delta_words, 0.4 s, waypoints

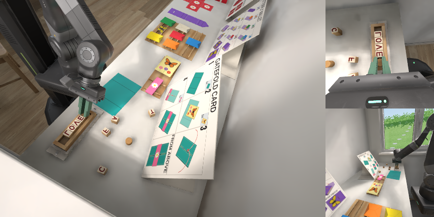R -209 565 299, -22 85 -47, -90 1 43, 12. Base. Camera 622, 13 85 51, 99 -15 0

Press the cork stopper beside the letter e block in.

R right 1 up 4 near 1 tipaway 1 B500500500
